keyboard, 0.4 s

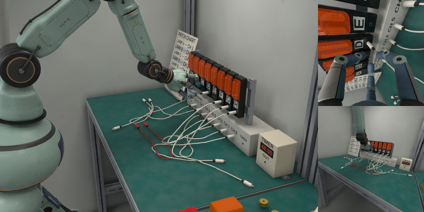R 139 522 1384, 72 52 46, -64 76 14, 28, tips 0 -22 147, 19 11 146, -19 11 147. Base. Camera 681, -1 40 92, 100 2 0

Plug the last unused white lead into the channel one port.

> a37 r17 w10 i23 e21 j23 x11 thumb 0 4 -1 index -4 -2 -1 middle 5 -3 -1
